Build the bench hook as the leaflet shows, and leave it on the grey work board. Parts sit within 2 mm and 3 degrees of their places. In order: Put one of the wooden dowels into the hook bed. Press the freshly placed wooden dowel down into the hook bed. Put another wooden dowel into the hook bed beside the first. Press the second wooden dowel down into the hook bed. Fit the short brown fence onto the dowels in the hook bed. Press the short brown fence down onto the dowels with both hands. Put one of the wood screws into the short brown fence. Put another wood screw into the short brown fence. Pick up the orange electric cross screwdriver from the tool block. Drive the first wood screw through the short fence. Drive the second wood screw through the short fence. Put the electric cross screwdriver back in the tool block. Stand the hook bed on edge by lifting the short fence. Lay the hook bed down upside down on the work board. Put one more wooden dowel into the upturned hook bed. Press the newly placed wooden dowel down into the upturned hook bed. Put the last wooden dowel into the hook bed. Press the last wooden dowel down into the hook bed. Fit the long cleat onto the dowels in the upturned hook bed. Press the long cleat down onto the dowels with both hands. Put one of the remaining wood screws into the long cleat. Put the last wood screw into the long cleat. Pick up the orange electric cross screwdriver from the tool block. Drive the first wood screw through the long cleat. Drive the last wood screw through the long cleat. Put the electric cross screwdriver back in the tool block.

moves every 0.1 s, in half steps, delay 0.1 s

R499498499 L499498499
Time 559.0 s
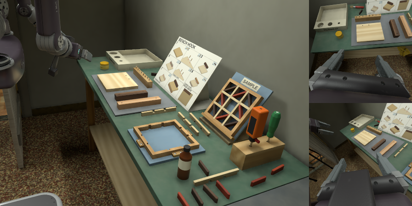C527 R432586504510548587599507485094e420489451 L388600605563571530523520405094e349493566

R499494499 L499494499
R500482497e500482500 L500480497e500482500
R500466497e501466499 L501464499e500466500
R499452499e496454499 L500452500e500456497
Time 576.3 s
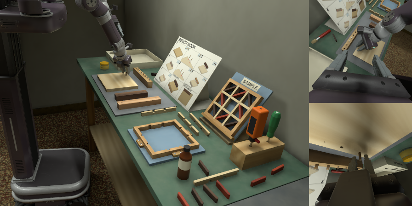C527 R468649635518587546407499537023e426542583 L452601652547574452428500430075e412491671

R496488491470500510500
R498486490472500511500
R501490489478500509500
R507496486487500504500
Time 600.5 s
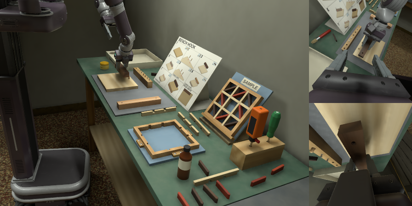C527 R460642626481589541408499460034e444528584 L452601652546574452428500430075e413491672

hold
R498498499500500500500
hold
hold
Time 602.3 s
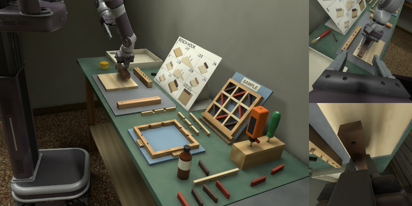C527 R462644627481589541409499459034e444531585 L452601652546574452428500430075e413491672

R528500512501502498500
R522502509
R513504504
R505508503
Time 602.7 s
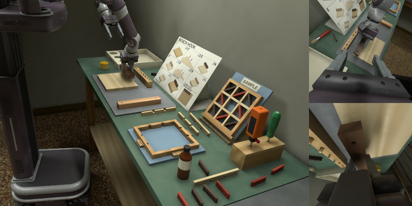C527 R468645630481589541408500460034e446535585 L452601652546574452428500430075e413491672

R500510500
R501510498
R499512497
R499512497
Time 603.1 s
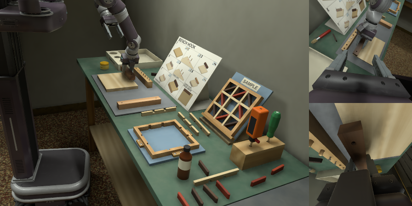C527 R469648630482589541408500460034e446538585 L452601652546574452428500430075e413491672

R499510497500500500500
R499512497
hold
hold
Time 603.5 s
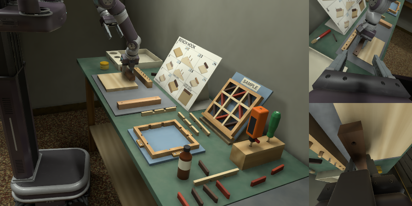C527 R469648630481589541408499460034e446540585 L452601652547574452428500430075e413491672

R499510497500500500515 L502500496500500500460
L505512494502496501460
R498500499 L510528489504490504460
R496484498 L518548482509484509461
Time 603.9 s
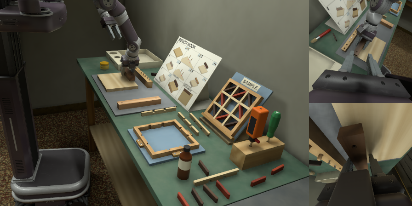C527 R469650630481589541408499460049e446541585 L453604651547575454430500429030e413492671

R495474497 L524566474512478513500
R497460496500502500500 L529576470512474513500
R501452494500506500460 L533578470512476513500
R506462487502516501460 L539576466509484509500
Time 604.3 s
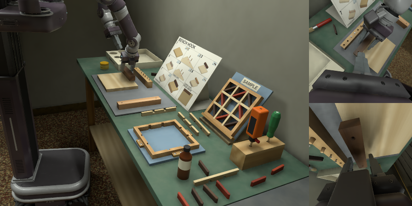C527 R469643630482589542408500461049e446535585 L460619646546582467442499418000e421502663

R508480479504526502465 L543570463505490503500
R510490476504532500500 L536560469
R513494475504534500500 L526548475503498499500
R511498474506536501500 L513532487
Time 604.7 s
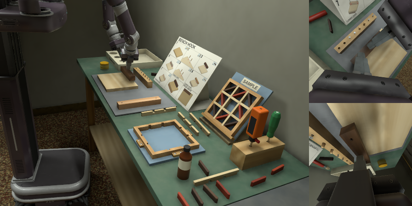C527 R471639626491588547402500481000e446528582 L468634639545585472447500415000e428516653

R512498472506536501500 L504518496
R513498475504534500500
R513498475504534500500 L498500499500500500500
R508498479504526500500
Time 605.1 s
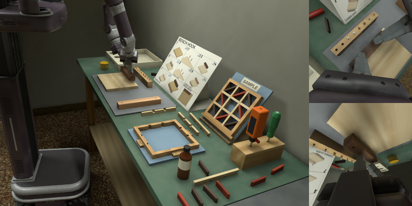C527 R474639620504586551400500508000e444527577 L470638638545585473448500415000e429521651

R504498487503516499500
R502498492501508498500
hold
hold
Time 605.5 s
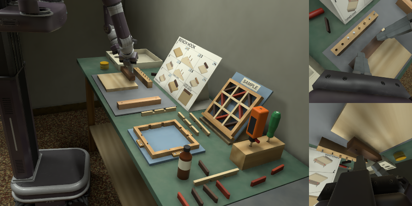C527 R476639618510585552402500520000e443527575 L470638638545585473448500415000e429521651

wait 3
R497498501
R496498503
hold
hold
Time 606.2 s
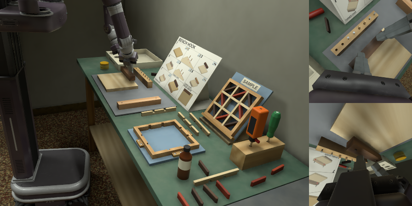C527 R475639618510585551402500519000e443527575 L470638638545585473448500415000e429521651

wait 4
R498502499 L498502499
R498508499 L498506499
R498512499499502502500 L496510498500498500500
R498514499 L496514498
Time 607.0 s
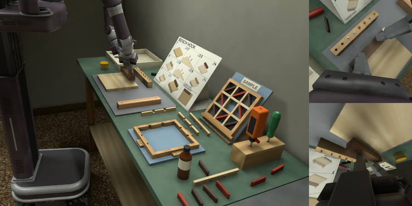C527 R475641618510585551402500520000e443528575 L470639638545585473448500415000e429522651

R498516499 L497516496
R500516500 L498514499
R498518499 L498516499
R498522499 L498522499
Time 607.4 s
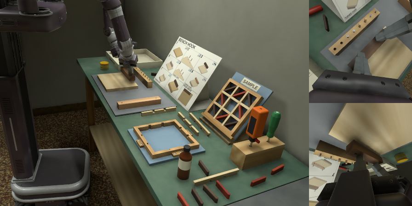C527 R475643618510585551402500520000e443531575 L469642637546585473448500414000e429525651

R498526499 L498526499
R498528499 L498526499
R498528499499500502500 L498526499
R498528499 L498526499
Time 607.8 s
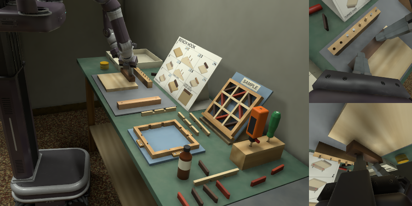C527 R475645618511585552402500520000e443533575 L469644637547584473448501414000e430527651

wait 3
R498526499 L496524498
L496526498
R498528499
L496528498
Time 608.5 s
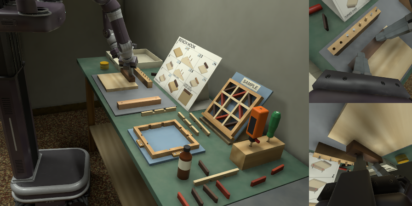C527 R476645618511584553402500520000e443534575 L470644637547584473449501414000e430528651

R498528499
hold
hold
hold
R498528499 L496528498
hold
L496528498
R496528498
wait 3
R496530498 L496528498
L496530498
hold
hold
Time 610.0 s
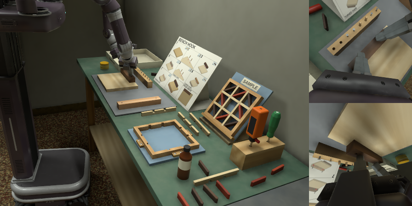C527 R476646618511584553402500520000e443534575 L470644637547584473449501414000e430529651

hold
hold
hold
R496530498
hold
L496530498
hold
hold
hold
R496530498
hold
hold
hold
hold
hold
hold
hold
L496530498
hold
R496532498
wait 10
R496530498
R496522498 L496522498
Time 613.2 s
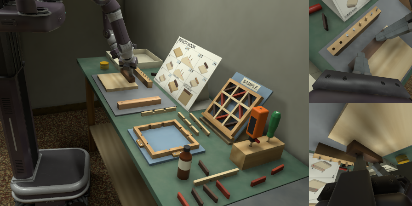C527 R476646618511584553402500520000e444535575 L470645637547584473449501414000e430529651

R496508500 L496508500
R498488504496502503500 L494486499
R503468513497504501523 L493462501499502502540
R513460536498506499500 L486436506499506497540
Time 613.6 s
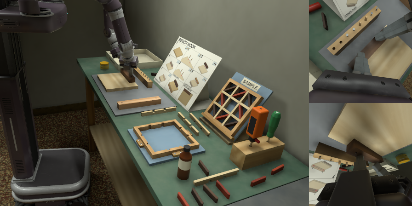C527 R477644619510585551402499521000e443532576 L470642638545585472448500414000e429527651

R523472556498510499500 L471426513498508495540
R533486572498514499500 L462424517495512493540
R540494581498516499500 L460424522493516492532
R537502570498514499500 L456422525491518491500
